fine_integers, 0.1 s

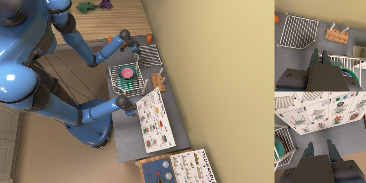R 492 -106 1019, 33 6 -94, 18 -98 0, 44. L 500 375 1087, 51 14 -85, 26 -97 0, 14. Base. Camera 465 -427 1997, 4 44 -90, 100 6 7
49159,-10609,101935,-30520,-2834,-5311,4371,50011,37455,108715,-29308,-3847,-8311,1415,0,0,0

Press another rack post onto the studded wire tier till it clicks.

49183,-10601,101941,-30519,-2834,-5310,4371,50010,37556,107685,-29312,-3868,-8281,13,-1,14,-2
